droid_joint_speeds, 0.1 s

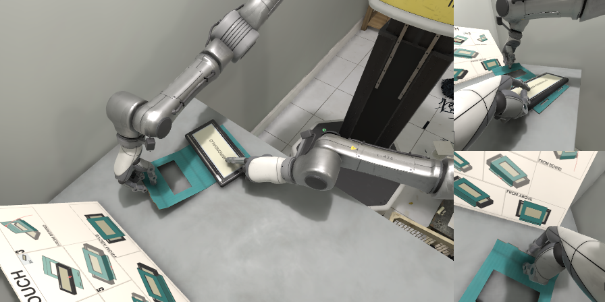R joints 48 23 -17 54 32 -72 31, 796 -303 43, -21 25 -94, 94 -22 -27, 0, tips 18 43 131, 22 60 134, 7 47 76, -11 43 67. L joints 40 22 -69 92 39 -28 45, 554 -147 6, -21 -53 -82, -77 61 -20, 0, tips 27 -85 102, 31 -118 131, 6 -44 69, -11 -41 64. Torso joints 773. Base. Camera 848 131 725, -33 -42 -84, -68 72 -10

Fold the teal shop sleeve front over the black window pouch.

[0.00, 0.00, 0.00, 0.01, 0.00, 0.00, 0.00, 1.00, 0.002, 0.018, -0.007, 0.006, -0.030, -0.020, 0.000, 0.000, -0.017, 0.000, 0.005, -0.019, 0.00, 0.00, 0.00, 0.00, 0.00, 0.00, 0.00, 1.00, 0.000, 0.000, 0.000, 0.000, 0.000, 0.000, 0.000, 0.000, 0.000, 0.000, 0.000, 0.000, 0.000, 0.000, 0.000, 0.00]
